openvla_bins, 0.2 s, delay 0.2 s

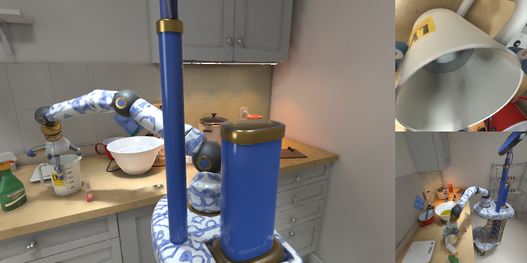R -584 149 943, -8 82 56, -27 -56 78, 112, tips 0 -72 147, 52 30 147, -52 31 147. Base. Camera 497, -1 -97 -25

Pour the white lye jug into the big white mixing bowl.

128 124 127 128 128 128 175 128 128 128 128 128 128 128 128 128 128 128 128
